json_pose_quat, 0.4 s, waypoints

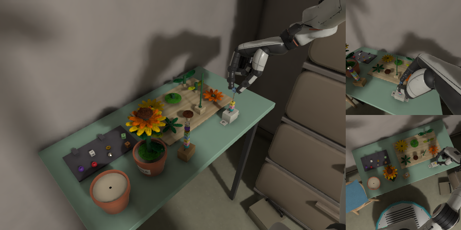R 519 -406 907, -2 49 -87, 100 5 0, 1, tips 22 50 177, 23 81 178, 9 62 94, -14 59 84, -31 58 76. Base. Camera 156 181 1368, 57 -48 -67, -65 -76 -2
{"arm": {"position": [0.519, -0.406, 0.907], "rotation": [0.185, -0.668, -0.699, -0.177], "gripper": 0.001, "thumb": [0.022, 0.050, 0.177], "index": [0.023, 0.081, 0.178], "middle": [0.009, 0.062, 0.094], "ring": [-0.014, 0.059, 0.084], "little": [-0.031, 0.058, 0.076]}, "base": [0.000, 0.000, 0.000]}

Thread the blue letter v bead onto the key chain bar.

{"arm": {"position": [0.519, -0.406, 0.885], "gripper": 0.000, "thumb": [0.023, 0.054, 0.176], "index": [0.023, 0.077, 0.177], "little": [-0.030, 0.058, 0.076]}}
